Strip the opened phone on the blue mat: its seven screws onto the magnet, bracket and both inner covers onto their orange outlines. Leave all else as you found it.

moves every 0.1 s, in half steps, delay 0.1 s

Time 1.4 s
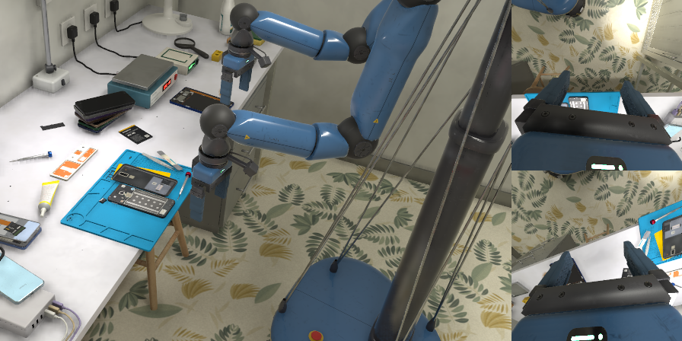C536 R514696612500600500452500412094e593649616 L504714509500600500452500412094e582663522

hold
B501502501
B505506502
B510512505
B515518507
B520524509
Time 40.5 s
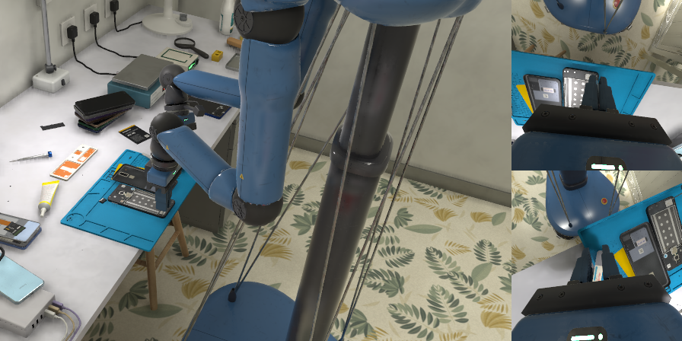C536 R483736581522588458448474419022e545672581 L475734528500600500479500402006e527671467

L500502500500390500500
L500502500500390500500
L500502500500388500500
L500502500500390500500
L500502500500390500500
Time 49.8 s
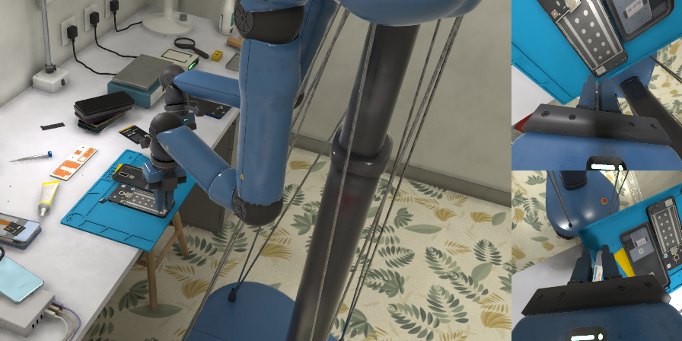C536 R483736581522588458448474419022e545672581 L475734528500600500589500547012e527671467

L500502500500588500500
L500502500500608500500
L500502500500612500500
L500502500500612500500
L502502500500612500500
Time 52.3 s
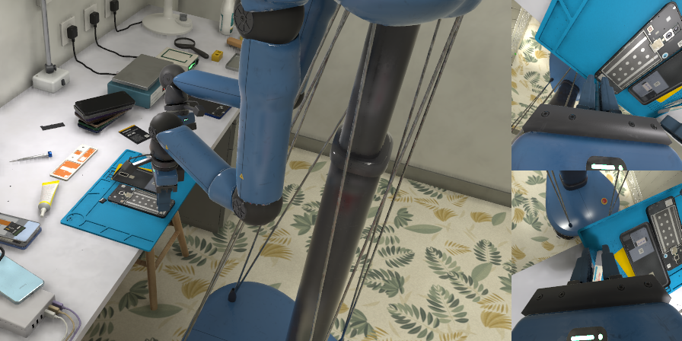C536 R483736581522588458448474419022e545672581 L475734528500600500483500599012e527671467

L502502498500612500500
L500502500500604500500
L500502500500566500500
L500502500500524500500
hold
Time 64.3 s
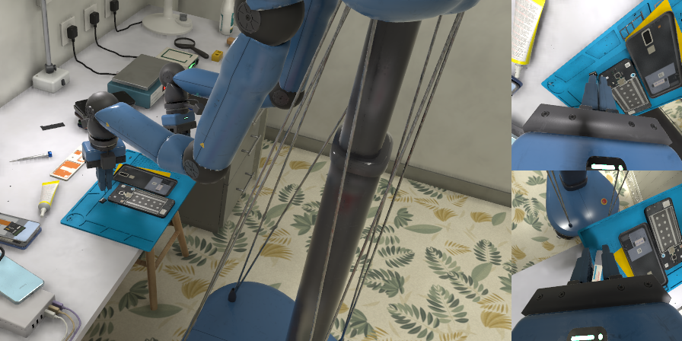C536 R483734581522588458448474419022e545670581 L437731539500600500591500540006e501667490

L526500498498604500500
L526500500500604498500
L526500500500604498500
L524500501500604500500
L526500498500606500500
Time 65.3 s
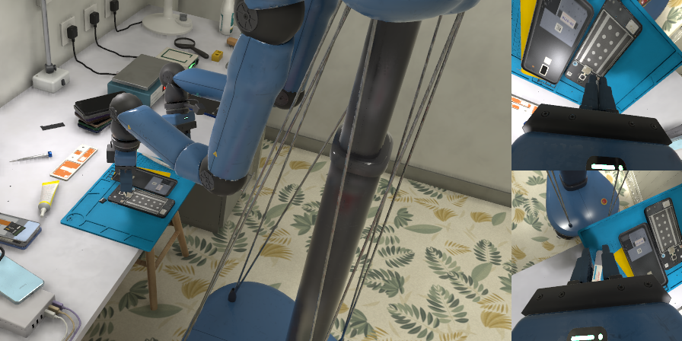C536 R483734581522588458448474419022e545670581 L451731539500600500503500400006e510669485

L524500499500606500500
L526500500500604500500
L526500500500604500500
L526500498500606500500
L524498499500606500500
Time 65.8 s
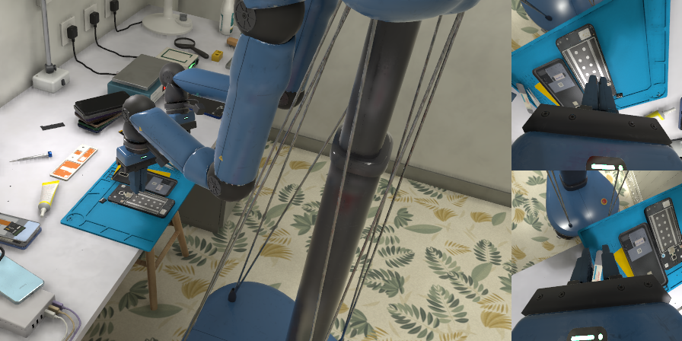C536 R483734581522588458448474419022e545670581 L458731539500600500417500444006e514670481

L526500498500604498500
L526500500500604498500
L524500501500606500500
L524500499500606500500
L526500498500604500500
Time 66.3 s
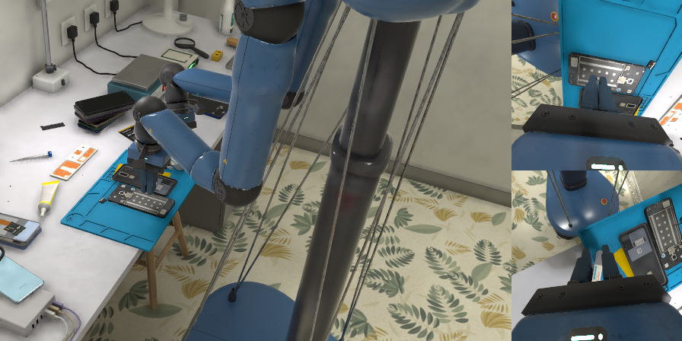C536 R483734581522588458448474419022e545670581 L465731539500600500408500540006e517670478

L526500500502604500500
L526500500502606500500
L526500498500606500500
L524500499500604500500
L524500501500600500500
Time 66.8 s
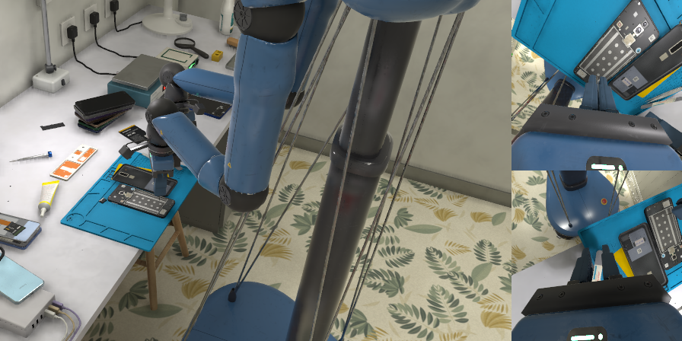C536 R483734581522588458448474419022e545670581 L473731539500600500494500600006e521670474

L524500501500596500500
L520500499500582500500
L516502499500564500500
L510508499500544500500
L506510500500526500500
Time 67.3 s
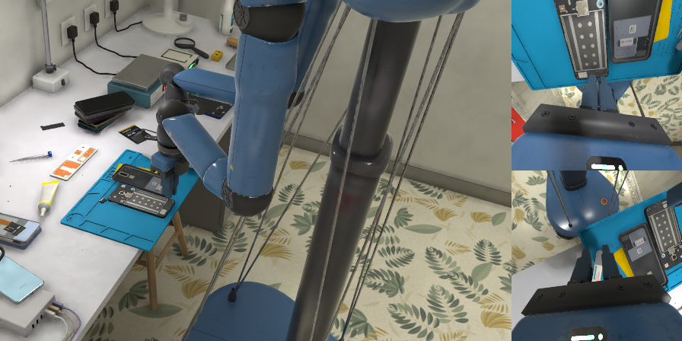C536 R483734581522588458448474419022e545670581 L478731539500600500561500579006e522670472

hold
L500502500500502500500
hold
hold
hold
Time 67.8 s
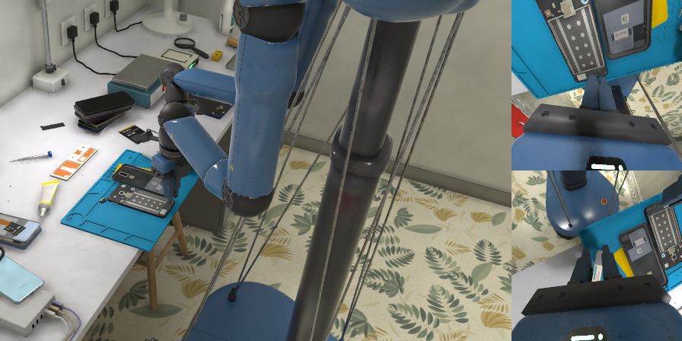C536 R483734581522588458448474419022e545670581 L479733538500600500570500571006e522670471

L500502500
L500504500
L500504500
hold
L500502498
hold
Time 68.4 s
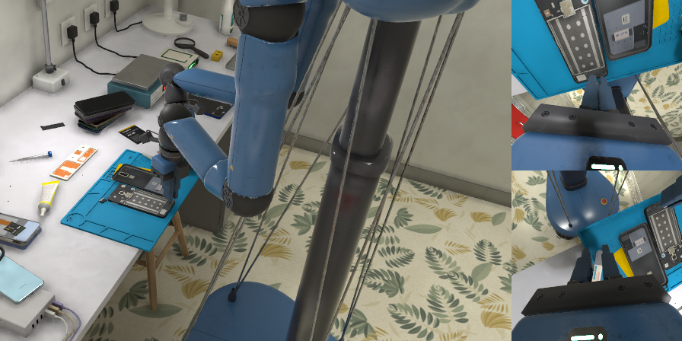C536 R483734581522588458448474419022e545670581 L479734539500600500570500571006e522670471

L500502500
hold
hold
hold
hold
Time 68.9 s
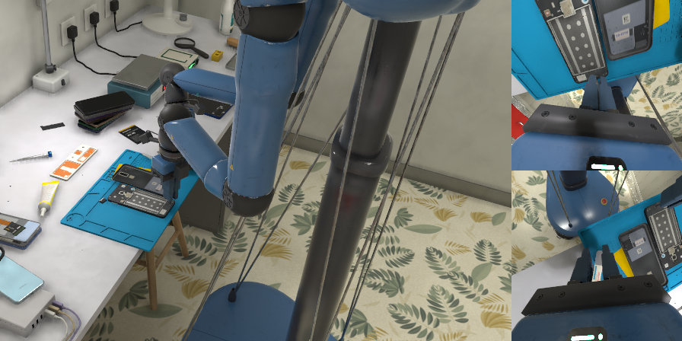C536 R483734581522588458448474419022e545670581 L479734538500600500570500571006e522670472

L500502500500454500500
L500502500500408500500
L500502500500392500500
L500502500500390500500
L500502500500390500500
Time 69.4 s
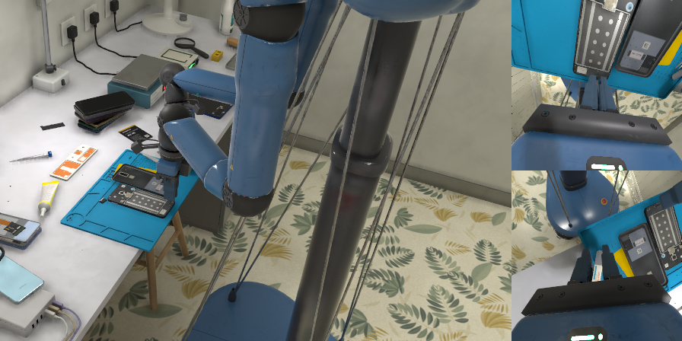C536 R483734581522588458448474419022e545670581 L479734538500600500512500599006e522670472

L500502498500390500500
L500502498500390500500
L502502500500390500500
L502502500500390500500
L500502500500388500500
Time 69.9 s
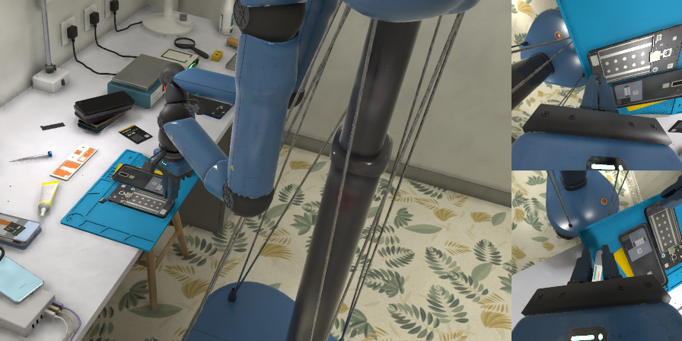C536 R483734581522588458448474419022e545670581 L479734538500600500421500561006e522670471

L500502500500390500500
L500502500500390500500
L500502500500390500500
L500502500500390500500
L500502500500390500500
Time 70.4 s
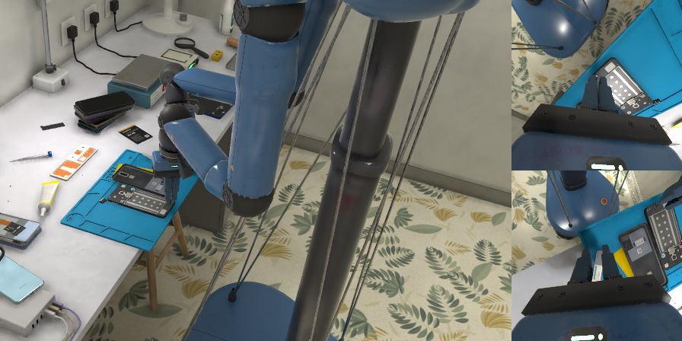C536 R483734581522588458448474419022e545670581 L479734538500600500408500462006e522670471

L500502500500390500500
L500502500500390500500
L500502500500390500500
L500502500500390500500
L500502500502388500500
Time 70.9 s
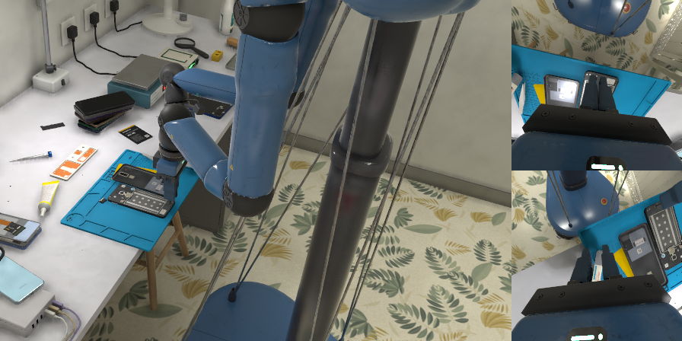C536 R483734581522588458448474419022e545670581 L479734538500600499487499401006e522670472

L500502500502390500500
L500502500500390500500
L502502500500390500500
L502502500500390500500
L500502500500390500500
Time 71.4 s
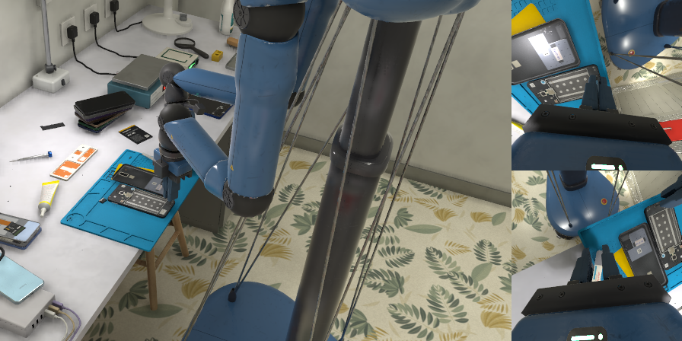C536 R483734581522588458448474419022e545670581 L479734538500600500579500439006e522670471

L500502500500390500500
L500502500500390500500
L500502500500398500500
L500502500500436500500
L500502500500476500500
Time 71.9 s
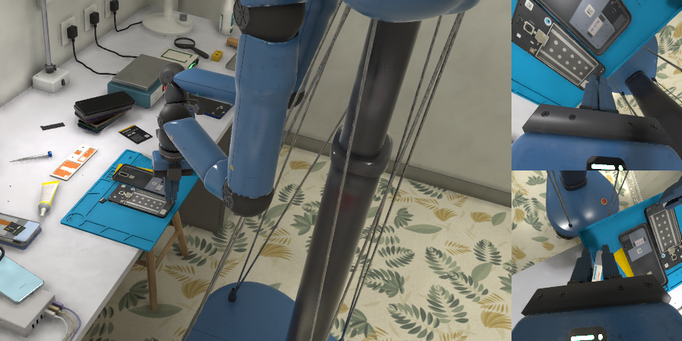C536 R483734581522588458448474419022e545670581 L479734538500600500595500531006e522670472

hold
hold
L500502500500502500510
L500502500500502500506
hold
hold
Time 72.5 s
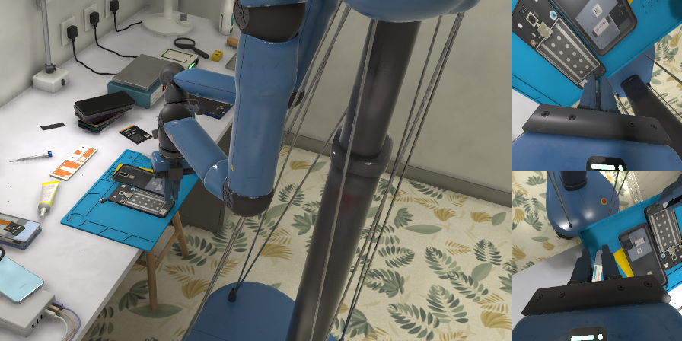C536 R483734581522588458448474419022e545670581 L479734538500600500593500536016e522670472

L500502498500508500500
L502502498500548500500
L502502500500588500500
L500502500500608500500
L500502500500612500500
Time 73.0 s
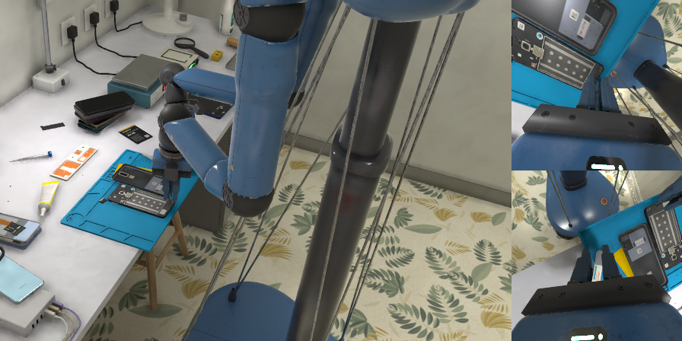C536 R483734581522588458448474419022e545670581 L479734538500600500600500492012e522670471

L500502500500612500500
L500502500500612500500
L500502498500612500500
L502502498500612500500
L502502500498612500500
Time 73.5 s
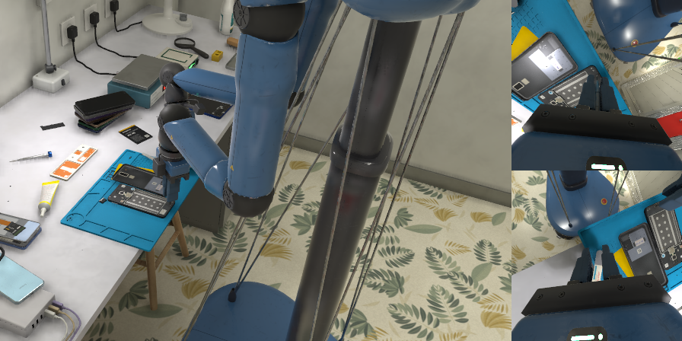C536 R483734581522588458448474419022e545670581 L479734538500600500544500410012e522670471

L500502500498612500500
L500502500500612500500
L500502500500614500500
L500502498500612500500
L500502498500612500500
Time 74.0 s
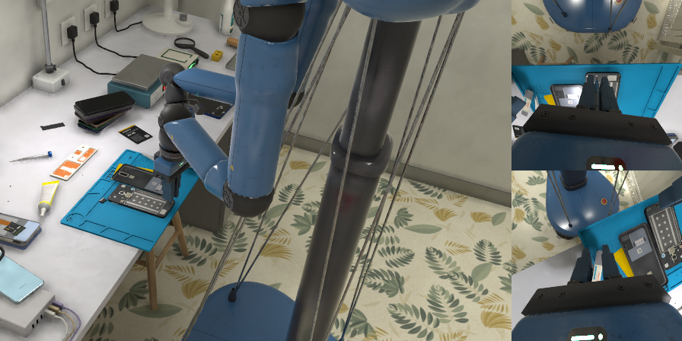C536 R483734581522588458448474419022e545670581 L479734538500600500436500424012e522670471

L502502500498612500500
L502502500498612500500
L500502500500612500500
L500502498500612500500
L500502498500612500500
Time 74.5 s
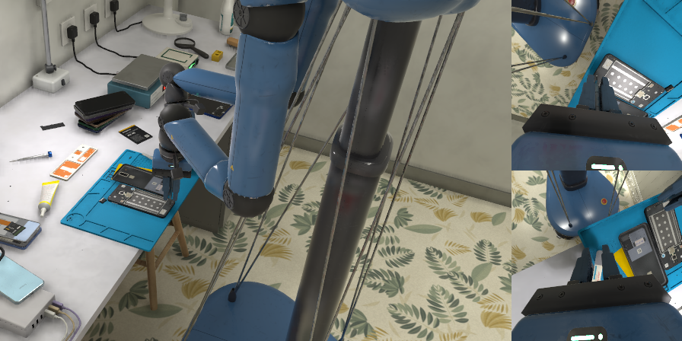C536 R483734581522588458448474419022e545670581 L479734538500600501400500507012e522670471

L500502500500612500500
L500502500498612500500
L502502500498612500500
L502502500500612500500
L500502500500614500500
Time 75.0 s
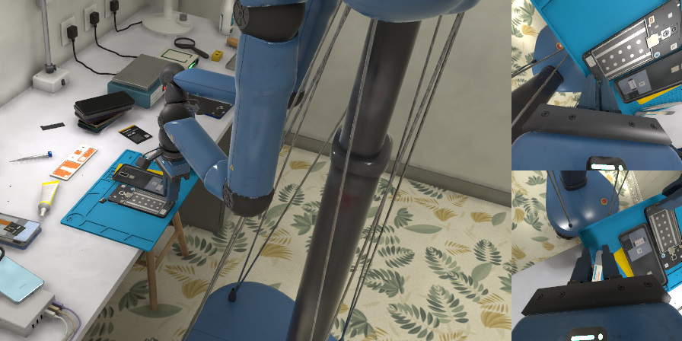C536 R483734581522588458448474419022e545670581 L479734538500600500456500590012e522670471

L500502498500612500500
L500502498500612500500
L500502500500612500500
L500502500500604500500
L502502500500566500500
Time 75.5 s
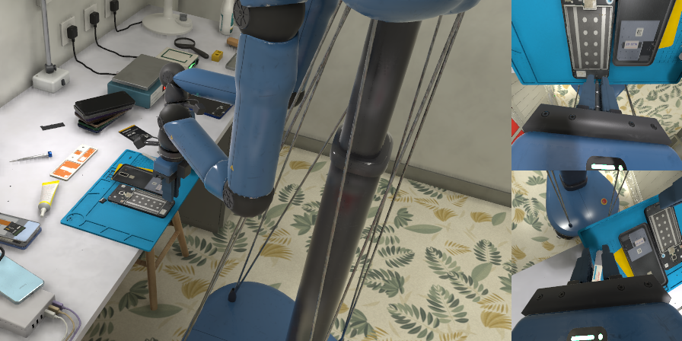C536 R483734581522588458448474419022e545670581 L479734538500600500555500584012e522670471

hold
L500502500500506500500
L500502498500502500488
hold
hold
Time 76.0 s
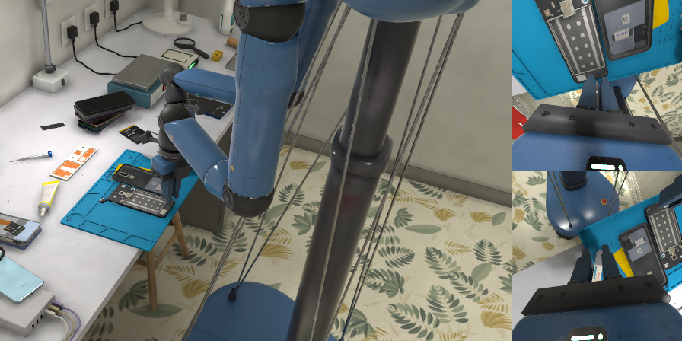C536 R483734581522588458448474419022e545670581 L479734538500600500570500572012e522670471

hold
hold
hold
L500502500498494500500
L500502500498456500500
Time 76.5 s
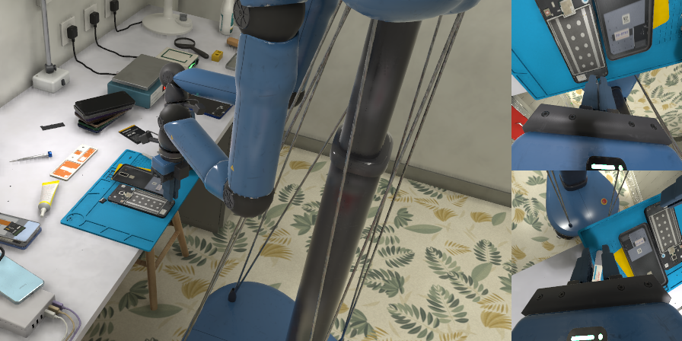C536 R483734581522588458448474419022e545670581 L479734538500600500569500572006e522670471

L500502500500414500500
L500502500500394500500
L500502500500390500500
L500502500500390500500
L500502500500390500500
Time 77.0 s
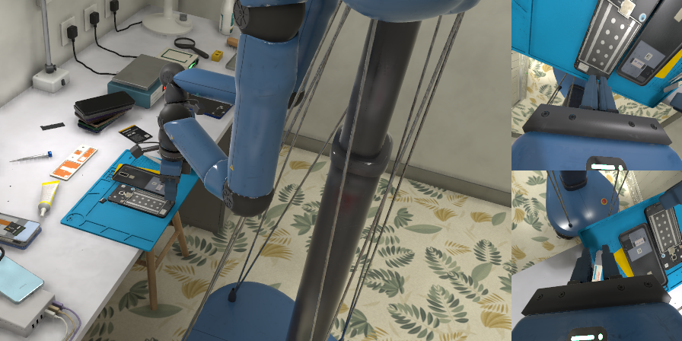C536 R483734581522588458448474419022e545670581 L479734538500600500481500598006e522670471

L500502500500390500500
L500502500500390500500
L500502500500390500500
L500502500500390500500
L500502500500390500500
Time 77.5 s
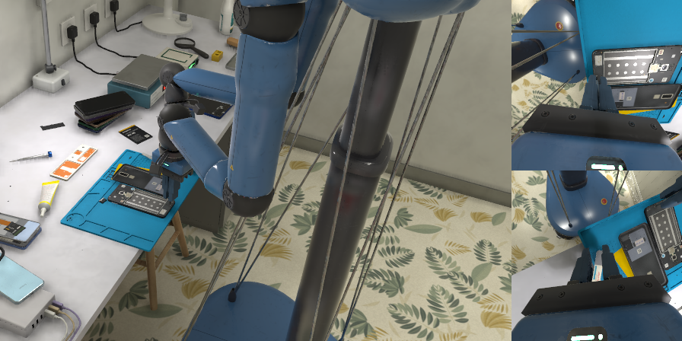C536 R483734581522588458448474419022e545670581 L479734538500600500410500543006e522670471

L500502500500390500500
L500502500500390500500
L500502500500390500500
L500502500500390500500
L500502500500390500500
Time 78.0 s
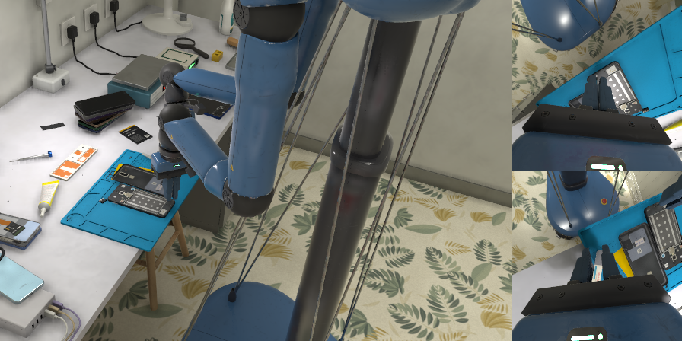C536 R483734581522588458448474419022e545670581 L479734538500600500418500443006e522670472

L500502500500390500500
L500502500500390500500
L502502500500390500500
L502502500500390500500
L500502500500390500500
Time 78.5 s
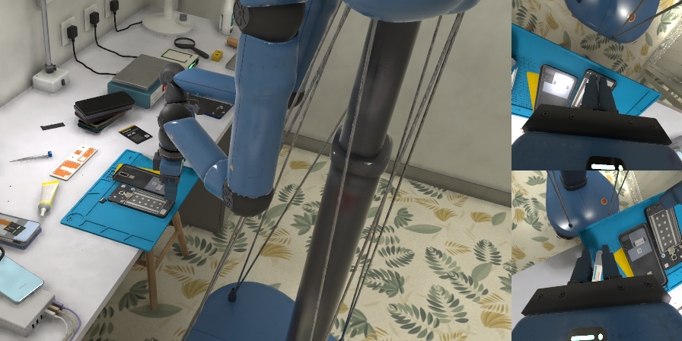C536 R483734581522588458448474419022e545670581 L479734538500600500508500400006e522670472

L500502498500390500500
L500502498500388500500
L500502500500390500500
L500502500500390500500
L502502500500390500500
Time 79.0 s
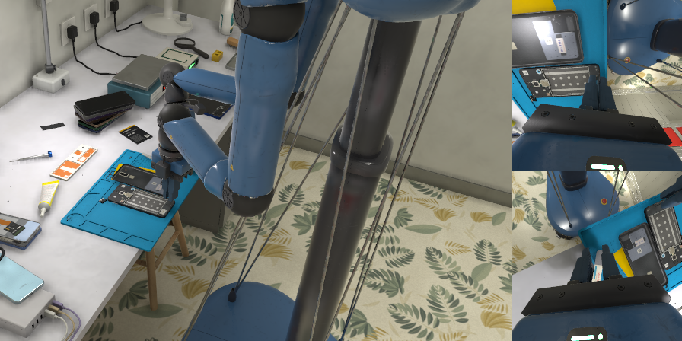C536 R483734581522588458448474419022e545670581 L479734538500600500590500456006e522670472

L502502500500390500500
L500502500500398500500
L500502500500436500500
L500502500500478500500
hold
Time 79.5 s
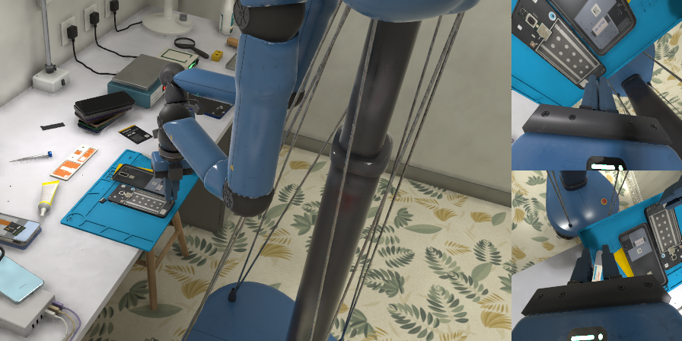C536 R483734581522588458448474419022e545670581 L479734538500600500594500535006e522670472

hold
L500502500500500500510
L500502500500500500506
hold
hold
hold
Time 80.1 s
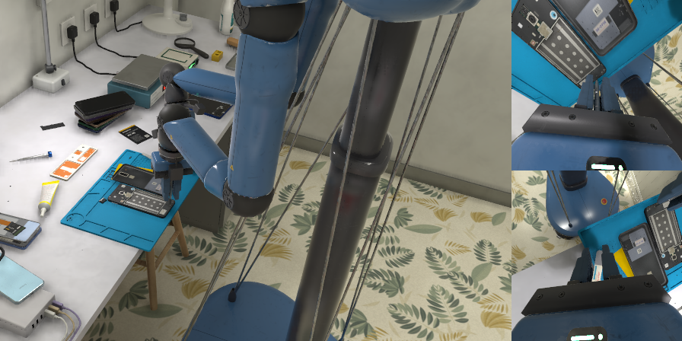C536 R483734581522588458448474419022e545670581 L479734538500600500593500536016e522670472

hold
L502502500500526500500
L502502500500572500500
L500502498500602500500
L500502498500610500500
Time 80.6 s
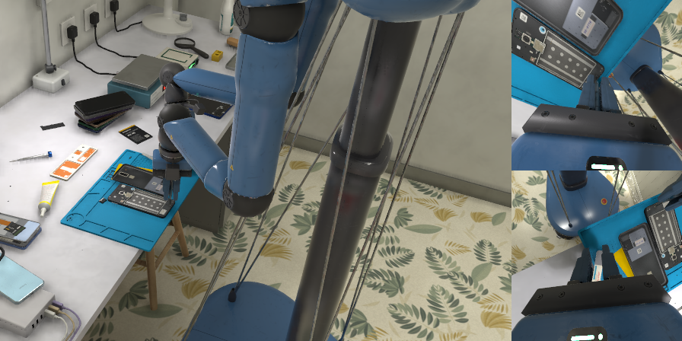C536 R483734581522588458448474419022e545670581 L479734538500600500600500502012e522670471

L500502500500612500500
L502502500500612500500
L502502500500612500500
L500502500500614500500
L500502500500614500500
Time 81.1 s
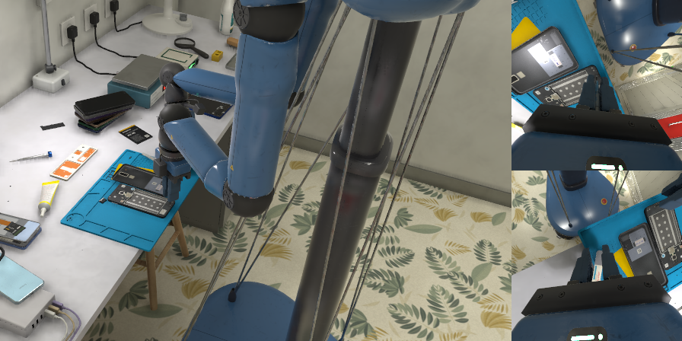C536 R483734581522588458448474419022e545670581 L479734538500600500553500415012e522670471

L500502498500612500500
L500502498500612500500
L500502500500612500500
L502502500500612500500
L502502500500612500500
